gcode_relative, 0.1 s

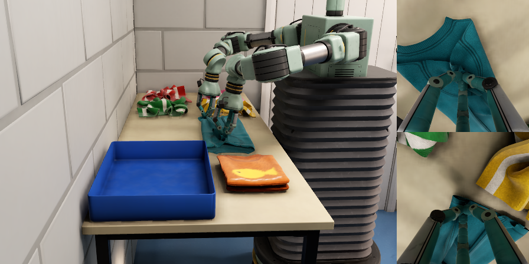R 488 -154 26, 14 0 -99, -99 4 -14, 0, tips 0 -5 147, 6 4 146, -8 5 147. L 446 145 45, 20 1 -98, 98 2 20, 0, tips 0 7 146, 9 -4 146, -5 -3 146. Base. Camera 619 1540 506, -6 -95 -31, -100 6 1

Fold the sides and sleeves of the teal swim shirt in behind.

T1 G91 G1 X-1.2 Y-0.3 Z0.1 A0.0 B0.6 C0.1 S50.4
T2 G91 G1 X-1.2 Y-0.4 Z-0.9 A-0.4 B1.4 C-0.3 S48.5
